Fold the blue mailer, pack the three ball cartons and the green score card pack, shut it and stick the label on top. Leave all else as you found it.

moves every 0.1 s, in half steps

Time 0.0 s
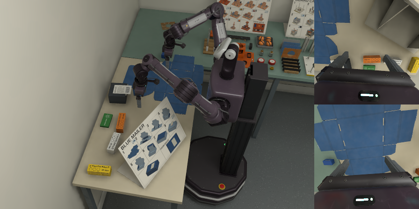C549 R514843639500600500481500402110e583767670 L474836551500600500481500402110e531762498

R502498498 L502498498
R502496498
R502492498e496492498 L502492498e496494504
R502484498e496484498 L502484498e496486504
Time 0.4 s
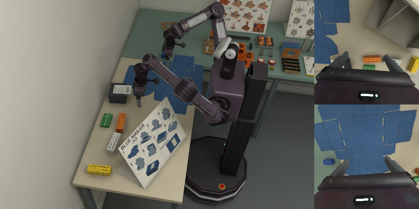C549 R514842639500600500481500402110e583767670 L474835551500600500481500402110e531761498

R502476498e494476498 L502476498e496478504
R502468498e494470498 L502470498e496472504
R502462498e496464498 L502462498e498464504
R502456500e496460498 L504456498e498460506
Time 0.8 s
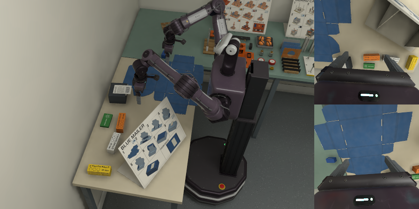C549 R514834639500600500481500402110e583760670 L474827551500600500481500402110e531755498

R502450500e496456496 L504450498e500458506
R502450498e496456496 L502450498e500458508
R502454498e496458496 L502454498e498460506
R502458498e496460498 L502458500e496462504
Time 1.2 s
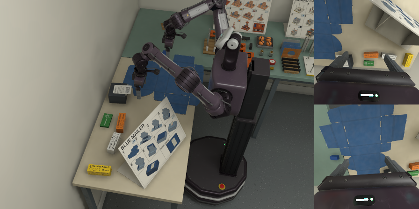C549 R514824639500600500481500402110e583751670 L474817551500600500481500402110e531745499

R502458498e494460498 L502460500e496462504
R502460498e494460498 L502460498e496462504
R502462498e494460498 L502462498e496462504
R502460498e496458498 L502460498e496462504
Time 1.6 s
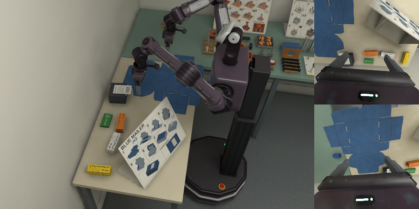C549 R514816639500600500481500402110e583742670 L474809551500600500481500402110e531736499

R502456498e496458498 L502458498e498460504
R502456498e494458498 L502458498e498460504
R504458498e494460498 L502458498e498462504
R502458498e496460498 L502458498e496462504
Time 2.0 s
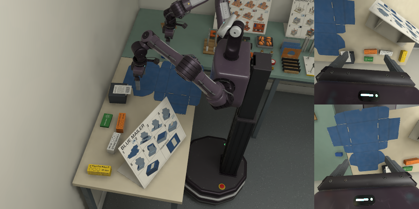C549 R514805639500600500481500402110e583732670 L474799551500600500481500402110e531727499

R502460498e494460498 L504460498e496462504
R502458498e494458498 L502458498e498460504
R502458498e494458498 L502458498e496460504
R502456498e496458498 L502458498e496460504
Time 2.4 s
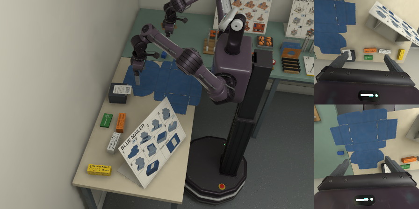C549 R514796639500600500481500402110e583723670 L474790551500600500481500402110e531718499

R504460498e496458498 L504460498e496462504
R502458498e496458498 L502458498e498460506
R502456498e494458498 L502456498e498460506
R502458498e494458498 L502458498e496462504
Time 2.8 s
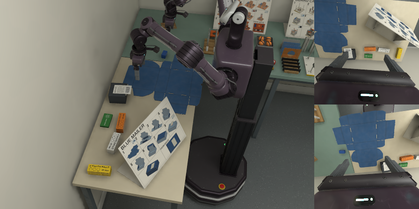C549 R514787639500600500481500402110e583714670 L474780551500600500481500402110e531708499

R502460498e494460498 L504460498e496462504
R502460498e494460498 L504460498e496462504
R502460498e494460498 L502460498e496462504
R504458498e496458498 L502458498e496462506
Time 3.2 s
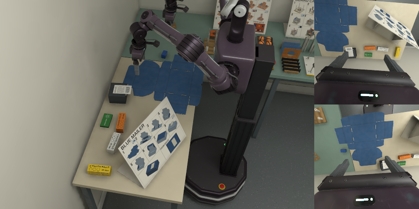C549 R514778639500600500481500402110e583705670 L474772551500600500481500402110e531700498

R504456498e496458498 L502458498e498460506
R502458498e494458498 L504460498e498460504
R502456498e494458498 L504456498e496460504
R502456498e494458498 L502456498e496460506
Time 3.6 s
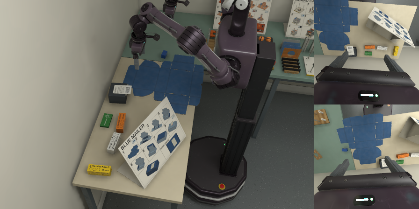C549 R514769639500600500481500402110e583696670 L474762551500600500481500402110e531690499

R502458498e494458498 L502460496e496462506
R502464498e494460498 L502464496e496464504
R502470498e492464500 L502470498e494466502
R504478498e492472500 L504478498e492474502
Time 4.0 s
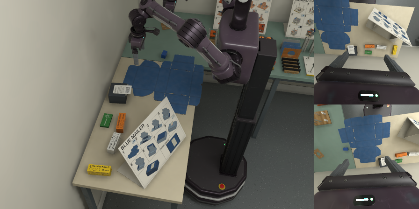C549 R514762639500600500481500402110e583687670 L474755551500600500481500402110e531682498

R504484498e494482498 L504486498e494486504
L502492498e496496506
L502496498e498500506
hold
hold
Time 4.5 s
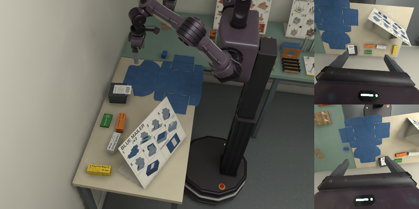C549 R514761639500600500481500402110e583685670 L474754551500600500481500402110e531680498

hold
B498495499
B493486496
B486475493
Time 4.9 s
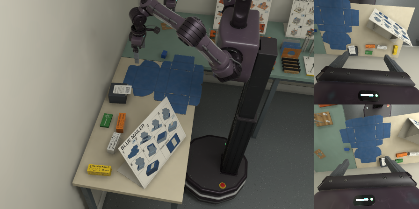C549 R516760642501600501480501402110e586685673 L475754554501600501480501402110e532680501

B481465490
B477457488
B474452486
B472450485
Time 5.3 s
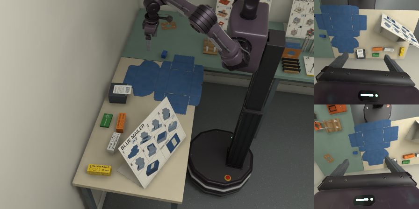C549 R536760664500600500476500403110e604685690 L492753578500600500476500403110e543679519

B473450486
R496498490 B475453487
B478459489
B482468491
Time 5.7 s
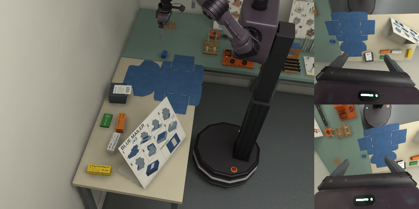C549 R552760682500600500473500404110e623685707 L505754598500600500473500404110e557680540

B488477493
B494488496
hold
hold
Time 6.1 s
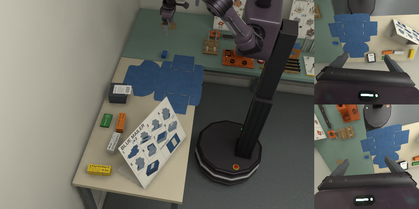C549 R558760688500600500471500404110e629684712 L510754604500600500471500404110e561680546

hold
hold
hold
hold
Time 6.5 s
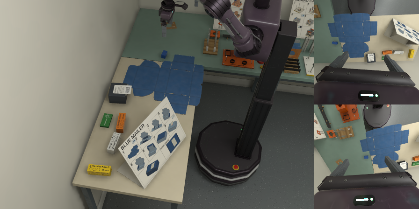C549 R558760687500600500472500404110e630685712 L509754604500600500472500404110e561679546

hold
hold
hold
hold
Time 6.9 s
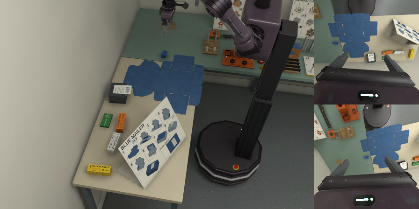C549 R558760688500600500472500404110e630685712 L510754604500600500472500404110e561679546

R494520496500500502476 L502522494500500502476
R490544498500498502500 L506548492500498502500
R480574500502496502500e460534522 L506580490502496502500
R470598502502496504500e448546526 L504606488502496504500
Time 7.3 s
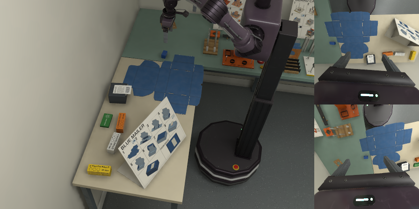C549 R554773688499600500473500404096e625689715 L510767603499600500473500404089e557684542

R464610500500496506500e444558528 L502618486502496506500e450562468
R464612500500496506500e442568530 L502620486502496506500e442578468
R464610500502496506500e442574526 L506618486502496504500e446582474
R466610500502496508500e444578518 L508616484502496504500e456580482
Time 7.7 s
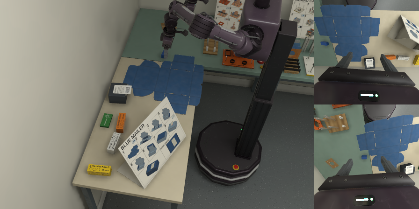C549 R545798689496600501476500403086e613703721 L510795600495600501476500403086e545699535

R468612500502496508500e448580514 L508618484502496506500e460586484
R468610500502496506500e450580506 L506618486502496506500e464586490
R466610500502494506500e452574498 L506618486502496506500e470588494
R464610500500494506500e452564490 L504618486502496506500e478592492
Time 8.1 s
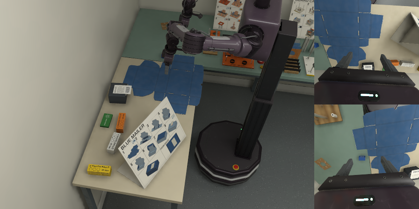C549 R538824689492600502480500402086e602720723 L511822597491600502480500402086e538718532

R464610500500496506500e456570488 L504618486502496506500e484602490
R466610502502496508500e458576484 L504618484502496506500e490596498
R468602502502496508500e464576482 L504608486502496504500e496582498
R472588500502496506500e472570480 L504594488502496504500e500572502
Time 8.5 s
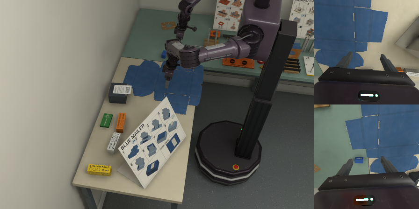C549 R530847689488599502483500402086e594736720 L511847594488599502483500401086e536739530

R480562500 L504568490e500546506
R488538500500498504500 L506542494e500528506
R496514500 L504514498500500502500
L502502500
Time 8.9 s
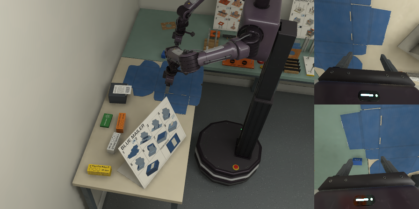C549 R528855689486599502484500401086e591743718 L512855593487599502484500401086e536746530

R502498500
hold
hold
hold
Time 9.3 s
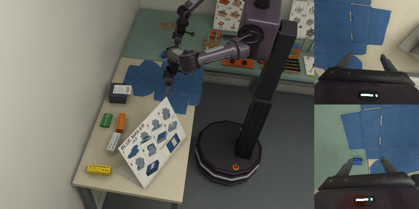C549 R527855689486599502484500401086e591743718 L512855593487599502484500401086e536746531

R504498498 L504498498
hold
L504496498
hold
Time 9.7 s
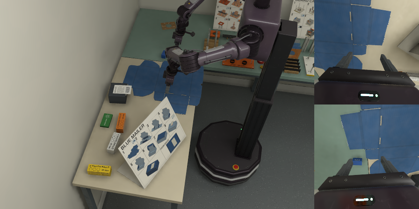C549 R528855689486599502484500401086e591743718 L512855593487599502484500401086e536746530

hold
hold
R488508496498500496500 L490510510502500496500
R472520490496500492500 L478520522502500492500
R454532486494500486500 L462532534502500486500
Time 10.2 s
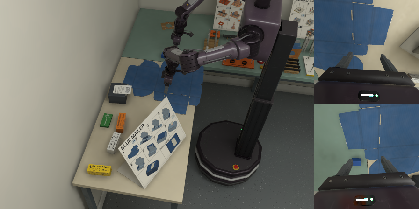C549 R526856689488599501484499401086e587745714 L510856595489599503484501401086e535747534

R440542484492500482500e430538408 L448538544502500482500
R452554486492500486500e438548406 L458554536502500486500
R478568492 L482570518502500492500
R500582498500500500500 L500584504
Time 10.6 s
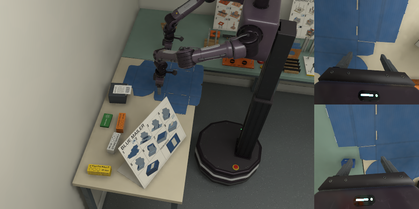C549 R514868686500600496484496401086e576755697 L501868603500600504484504401086e534756549

R506588500 L506588500e518560552
R506574500 L504574498e518550548
R504548500 L502548498e516536536
R502530502 L502530498
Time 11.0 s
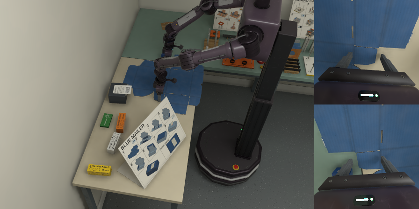C549 R515886686500600495484495401086e575769685 L501886603501600504484504401086e538766557

R504520500 L502522500
R506510500 L504514498
hold
hold
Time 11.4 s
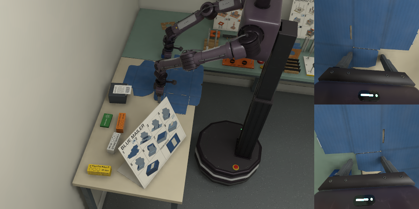C549 R514889686499600496484496401086e576773680 L501889603500600504484504401086e539769559

R506502496 L502504500
R504500486 L504502514
R500498474 L506500526
R500498474 L506500524
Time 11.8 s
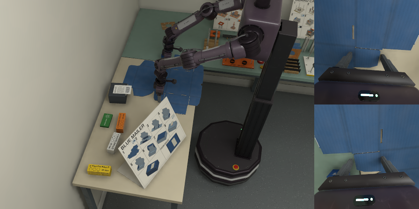C549 R514889684499600497484497401087e575773678 L501889605500600503484503401087e540769562

R504496486498500500500 L506498512
R506494490504500498500 L506496508498502500500
R506488490510500498500 L506490510490502502500
R506480488508500500500 L506482512492500502500
